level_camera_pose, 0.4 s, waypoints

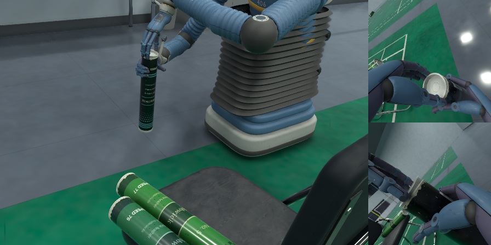R -82 579 1436, 38 -6 -92, -92 4 -38, 57, tips 9 9 146, 21 84 141, 7 78 142, -11 81 138. L -88 503 1469, 0 99 16, 55 -14 82, 65, tips 20 -29 148, 23 -109 143, 6 -109 142, -11 -123 136. Camera 1080, 3 50 86, 100 -7 0
R480645609538494408408504462057t500500500i500500500m500500500r500500500 L478626617500599516555486582065t500500500i500500500m500500500r500500500

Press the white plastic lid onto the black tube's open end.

R480645609538494408408504462042t502520501i499479497m500498500r500496500 L478626618500599516555486582064t500499500i499500499
